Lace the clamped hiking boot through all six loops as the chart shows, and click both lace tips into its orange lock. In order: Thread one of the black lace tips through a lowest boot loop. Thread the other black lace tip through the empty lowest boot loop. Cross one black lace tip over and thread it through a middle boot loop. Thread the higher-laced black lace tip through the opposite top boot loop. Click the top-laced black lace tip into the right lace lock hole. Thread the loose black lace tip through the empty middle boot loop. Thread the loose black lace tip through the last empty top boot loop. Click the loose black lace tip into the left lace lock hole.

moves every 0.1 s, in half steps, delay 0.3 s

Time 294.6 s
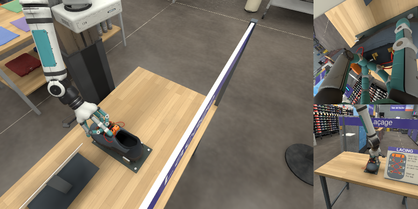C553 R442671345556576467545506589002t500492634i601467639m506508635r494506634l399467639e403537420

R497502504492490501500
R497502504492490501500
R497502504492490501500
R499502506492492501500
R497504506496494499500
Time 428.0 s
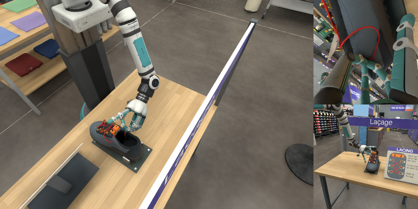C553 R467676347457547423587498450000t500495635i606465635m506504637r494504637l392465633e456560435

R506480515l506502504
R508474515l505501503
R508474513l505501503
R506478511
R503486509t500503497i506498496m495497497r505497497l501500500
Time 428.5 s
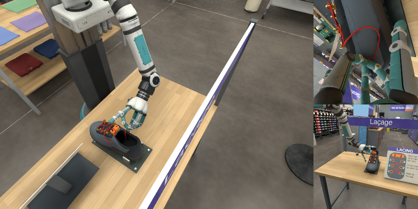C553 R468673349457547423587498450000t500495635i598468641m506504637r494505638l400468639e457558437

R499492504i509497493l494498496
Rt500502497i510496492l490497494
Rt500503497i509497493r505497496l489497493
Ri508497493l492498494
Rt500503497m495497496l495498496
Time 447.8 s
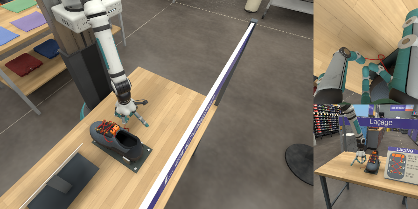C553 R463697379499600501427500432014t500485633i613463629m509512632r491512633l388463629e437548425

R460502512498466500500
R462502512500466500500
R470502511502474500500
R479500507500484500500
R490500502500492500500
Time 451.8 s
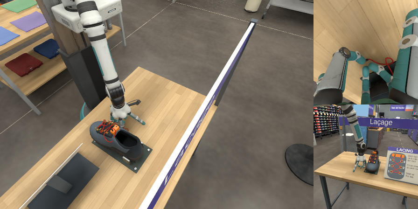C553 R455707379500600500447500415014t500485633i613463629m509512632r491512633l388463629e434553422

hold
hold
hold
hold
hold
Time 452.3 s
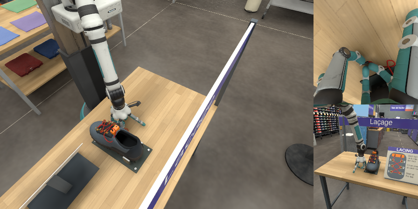C553 R455709379500600500447500415014t500485633i613463629m509512632r491512633l388463629e434556421

hold
hold
hold
hold
hold
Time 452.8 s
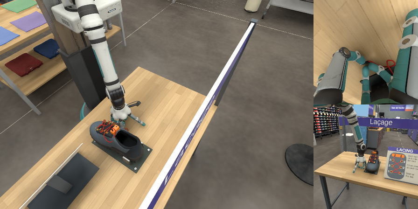C553 R455709379500600500447500415014t500485633i613463629m509512632r491512633l388463629e434556421

hold
hold
hold
hold
hold
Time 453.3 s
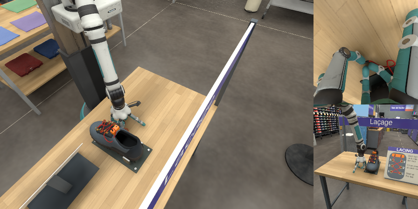C553 R455709379500600500447500415014t500485633i613463629m509512632r491512633l388463629e434556421

hold
hold
hold
hold
R500500500500504500500
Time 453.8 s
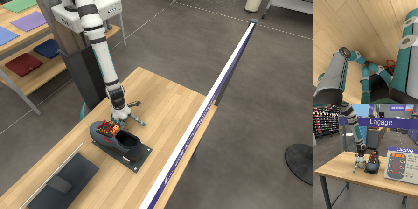C553 R455709379500600500447500415014t500485633i613463629m509512632r491512633l388463629e434556421

R500500500500510500500
R500498500500512500500
R500498500500512500500
R500498500500512500500
R498500500500512500500
R498498500500512500500
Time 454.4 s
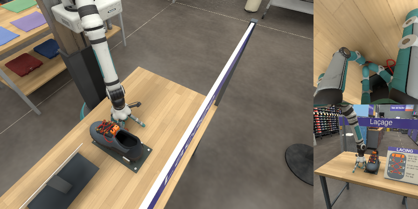C553 R455709379500600500443500418014t500485633i613463629m509512632r491512633l388463629e434556421

R498498500502512500500
R500498500
R500500500500502500500
hold
hold
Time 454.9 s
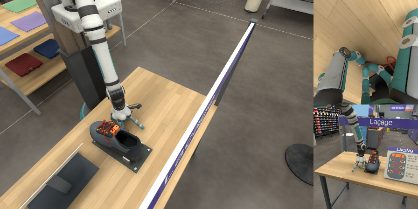C553 R455709379500600500434500425014t500485633i613463629m509512632r491512633l388463629e434556421

hold
hold
hold
hold
hold
hold
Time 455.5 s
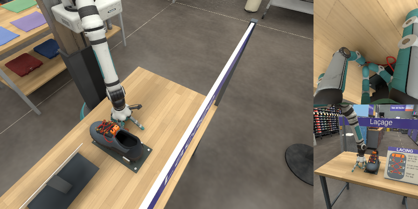C553 R456710379500600500433500426014t500485633i613463629m509512632r491512633l388463629e434556421

hold
hold
hold
hold
hold
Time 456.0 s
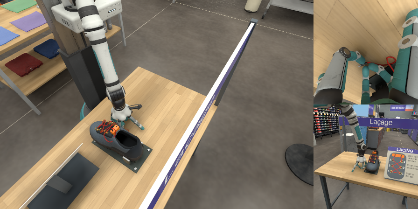C553 R456710379500600500433500426014t500485633i613463629m509512632r491512633l388463629e434556421

hold
hold
hold
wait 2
R497498504
hold
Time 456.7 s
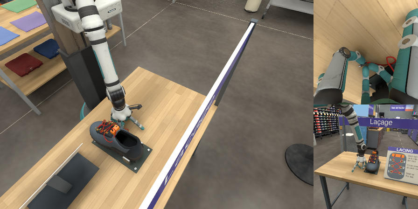C553 R456710379500600500433500426014t500485633i613463629m509512632r491512633l388463629e434556421

hold
R498498502
hold
hold
hold
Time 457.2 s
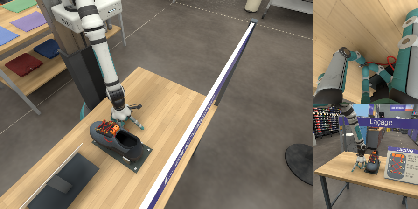C553 R455710379500600500433500426014t500485633i613463629m509512632r491512633l388463629e434556421

hold
hold
hold
hold
hold
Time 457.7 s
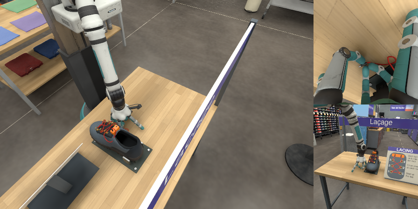C553 R455709379500600500433500426014t500485633i613463629m509512632r491512633l388463629e434556421

hold
hold
hold
R498494500
R498490500
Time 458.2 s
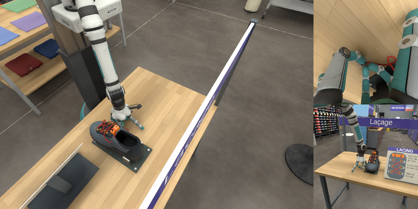C553 R455709379500600500433500426014t500485633i613463629m509512632r491512633l388463629e434556421

R496492501
R493496503
R495500503
R498504502
hold
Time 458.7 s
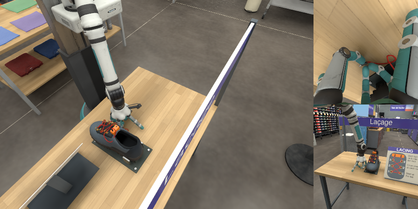C553 R455708379500600500433500426014t500485633i613463629m509512632r491512633l388463629e434555421

hold
hold
R496500501
R494500501r500501501
R496502501
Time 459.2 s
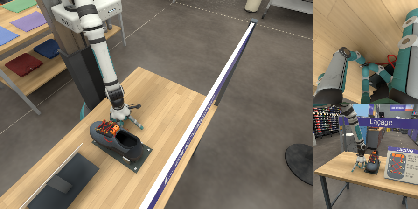C553 R454709379500600500433500426014t500485633i613463629m509512632r491512632l388463629e434556421

hold
hold
hold
hold
hold
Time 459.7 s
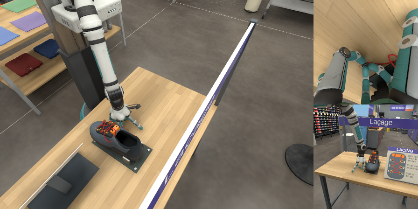C553 R454710379500600500433500426014t500485633i613463629m509512632r491512633l388463629e433556421

hold
Rt500503500m498498500r502497500
Rt500505500m497496500r503496500
Rt500505500r503496500
Rt500505500m497496500r503495500
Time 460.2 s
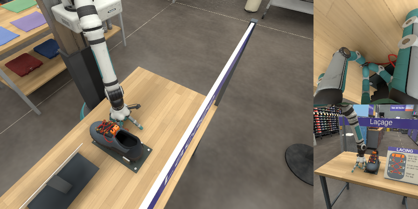C553 R454710379500600500433500426014t500485633i613463629m509512632r491512633l388463629e433556421

Rt500505500m497496500r503495500
Rt500505500m496496501r504495501
Rt500501499m497498499r502499498
Rt500504497i498500502m496497497r504496496l501501502
Rt500505496i495501504m496496495r505495495l503501503
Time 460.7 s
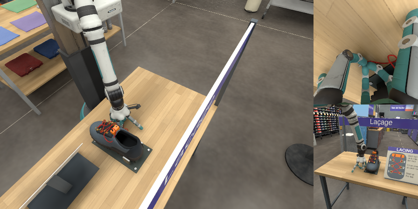C553 R454710379500600500433500426003t500491633i613463629m507508634r493508634l388463629e433556421

Ri494502505r505495496l506502505
Ri494502505l506502505
Ri494502505l506502505
Rt500507495i494502505m495495495r506494494l506502504
Rt500508494i494502504m494494494r506493493l506502505
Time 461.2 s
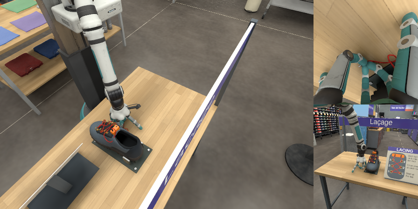C553 R454709379500600500433500426002t500492634i609464633m506506634r494507635l390464632e433556421

Rt500509493i496502503r507493493l506502504
Rm494493493r507492493l505502504
R498496502t500510493i494502504m493493493
R498488502t500510492m493492492r507491492l506502504
R499478504498502500500t500511491i494502504r508491491
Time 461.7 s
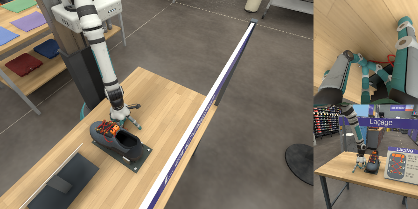C553 R454709379500600500433500426001t500492634i604466637m506507634r494507635l397467637e433556421

R502466510499504496500i495502503r508490491l504501502
R504464513501504492500t500511490i495502503m492491491r508490490l504501502
R502470510501504492500t500512490i495501503r508489490l504501502
R499480506i495501502l505502503
R500490502
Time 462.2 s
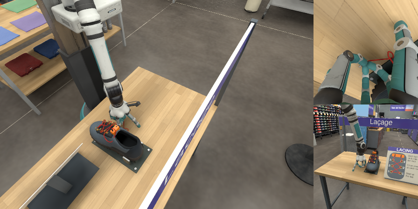C553 R454704381502600500432501427001t500492634i597469641m506507634r494507635l404469642e433551422

R500496502i497501501l504501502
hold
Ri498501501
hold
hold
Rm494493494r505493494l494498496
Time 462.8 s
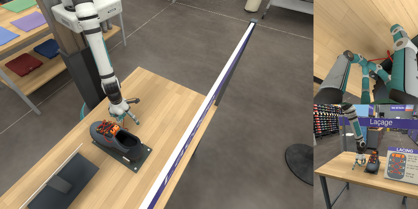C553 R455701382505600500431504428001t500493634i590471644m506507634r494507635l410471645e432547423

Rl492498496
Rm494493493l491497495
Rl492497495
Rl494498496
Rl495499496
Rl495499496
Rl495499496
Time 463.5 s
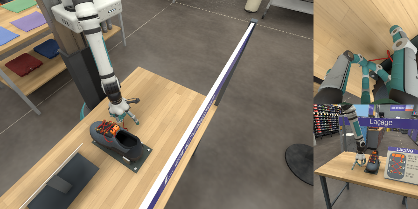C553 R455701382505600500431504428001t500493634i589471645m506507635r494507635l402468640e432547423

hold
hold
R499492504501502496500
R499486506500502490500
R500474510499504484500
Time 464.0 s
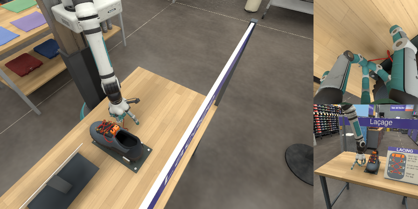C553 R455701382505600500431504428001t500493634i589471645m506507635r494507635l395466635e432547423

R502464512497506479500
R502460510493508479500
R501462508493506479500
R499464508493506481500
R499466506491506482500
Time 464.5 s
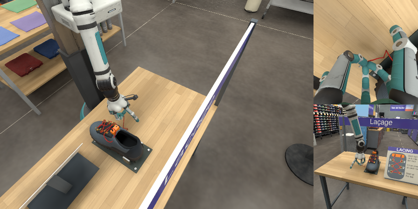C553 R456696383515599499429510430001t500493634i589471645m506507635r494507635l394466634e428542424

R499466504488506484500
R498466502488506484500
R498466502488506486500l495498495
R500464498486508486500m496495495r503495497
R499460494482508483500
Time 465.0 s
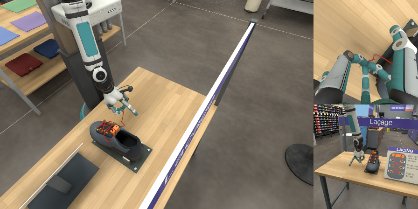C553 R456686384531594490427517433001t500493634i589471645m506507635r494507635l394466634e423533427

R497458491479508480500
R498454486475510480500r503495496
R499452480471510479500
R500452474469510479500
R499456469469510481500
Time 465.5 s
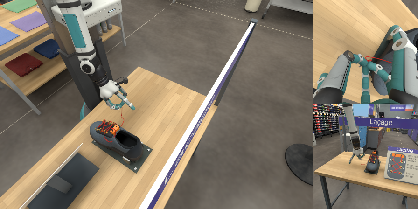C553 R456676383544586474425519436001t500493634i589471645m506507635r494508635l390464630e418526430

R499460465467512481500
R500462464466512483500
R500466462466510483500
R503472458464508484500r502496498
R504480450464510486500
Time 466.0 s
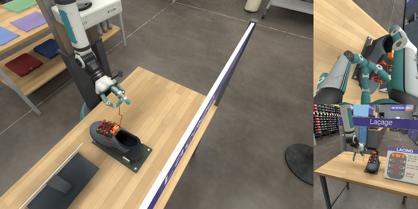C553 R457664374554566447422515439001t500494634i589471645m506507635r494508635l390464630e416524431

R507486444464510486500
R506490446465508489500
R504492450469508491500r502496497
R502496460477508492500
R500500472485504494500
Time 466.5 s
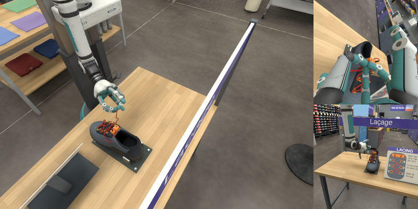C553 R458656361555537426418507442002t500494634i589471645m506507635r494508635l390464630e418533425

R497502477490502496500r502497498
R495504479
R497506481
R497506483
R496504485
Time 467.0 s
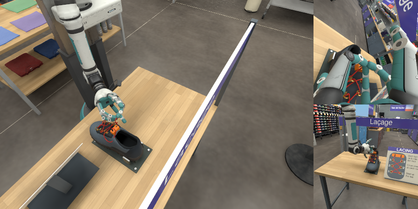C553 R459656350553519418416501446002t500494634i589471645m506508635r494508635l390464630e420543420

R498502490
R497500493
hold
hold
hold
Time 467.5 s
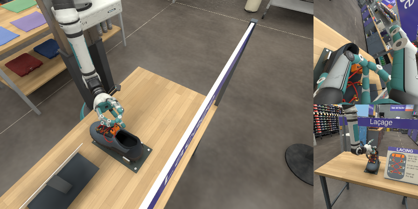C553 R458657345553519418416501446002t500494634i589471645m506508635r494509635l390464630e419546418

hold
hold
hold
R497492506
R495484507
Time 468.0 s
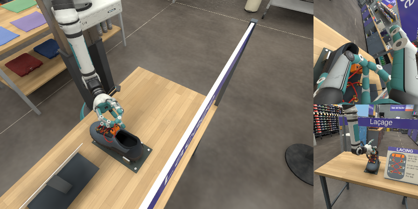C553 R458657345553519417416501446002t500494634i589471645m506508635r494509635l390464630e418546418

R490476511
R485472516
R477474521
R470480522
R469488519
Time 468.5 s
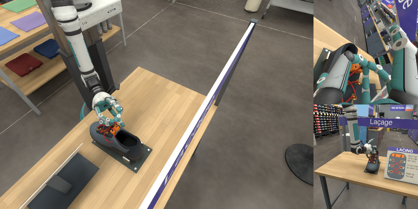C553 R457655346553519417416501446002t500494634i589471645m506508635r494509635l390464630e418543419

R468494513
R474498510
R481500507
R489498504
hold
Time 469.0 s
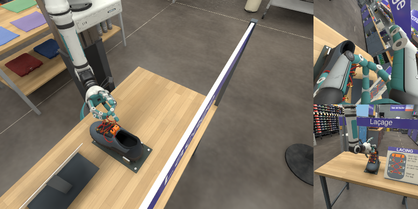C553 R450651350553519417416501446002t500494634i589471645m506508635r494509635l390464630e412539420

hold
hold
hold
R505500497
R509500491
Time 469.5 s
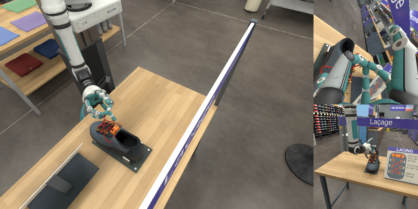C553 R447651351553519418416501446002t500494634i589471645m506508635r494509635l390464630e410539420

R517502484
R523502481
R525504484
R522506487
R522510491
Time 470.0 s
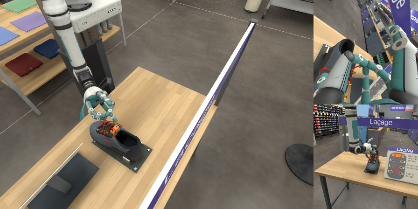C553 R449651349553519417416501446002t500494634i589471645m506508635r494509635l390464630e412539420

R521510493
R515510496
R509510497
R506512499
R504510501
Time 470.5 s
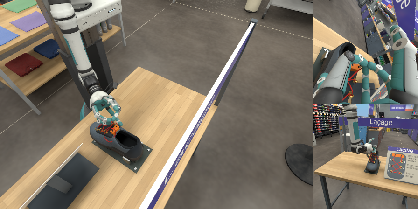C553 R456654345553519417416501446002t500494634i589471645m506508635r494509635l390464630e416543419

R504508501
R502506500
R502506500
R500504502
R500502502
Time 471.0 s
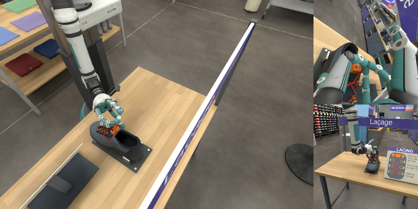C553 R458657344553519417416501446002t500494634i589471645m506508635r494509635l390464630e418546418

hold
hold
hold
hold
hold
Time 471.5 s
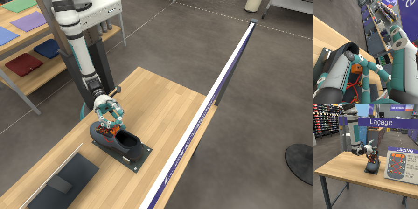C553 R458658344553519417416501446002t500494634i589471645m506508635r494509635l390464630e419547418

hold
R501492506
R504484513500498500500
R511478520500496500500
R518478525502492500500
R534478530504488503500
R548482532503486505500
R556484527503482505500
R558486519506482503500
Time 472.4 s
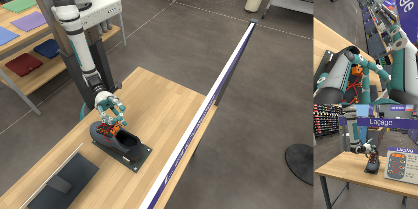C553 R461655348556520419418501443002t500494634i589471645m506508635r494509635l390464630e419543420

R555484496504482503500
R546486477502484502500
R514492462500494500500
R480496456500504498500
R463500468498510498500
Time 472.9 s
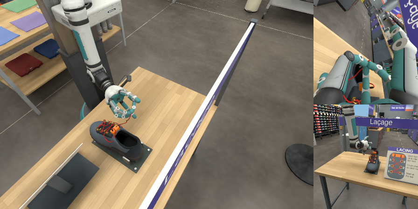C553 R474651353565524428426501433002t500494634i589471645m506508635r494509635l390464630e424538424

R458502483496512497500
R460504496496512497500
R461506504498512498500
R463506506498512498500
R465508505496512497500
